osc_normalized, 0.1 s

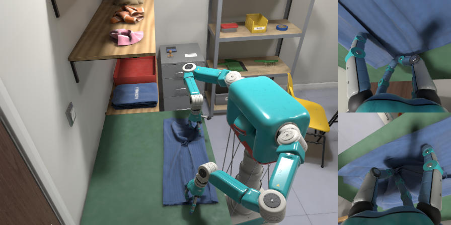R 307 -238 44, 4 0 -100, 99 13 4, 0, tips 0 -10 121, 75 0 122, 0 2 123, -76 0 122. L 501 232 31, 39 -8 -92, -90 15 -40, 0, tips 0 12 121, 76 0 122, 0 -1 123, -75 0 122. Base. Camera 730 919 1112, -18 -78 -61, -97 25 -4

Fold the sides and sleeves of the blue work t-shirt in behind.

[-0.001, 0.002, -0.011, 0.000, 0.000, 0.000, 1.00, 0.000, 0.000, 0.000, 0.000, 0.000, 0.000, 0.000, 0.000, 0.000, 0.000, 0.000, 0.000, -0.001, 0.001, -0.006, 0.000, 0.000, 0.000, 1.00, 0.000, 0.000, 0.000, 0.000, 0.000, 0.000, 0.000, 0.000, 0.000, 0.000, 0.000, 0.000, 0.000, 0.000, 0.000]
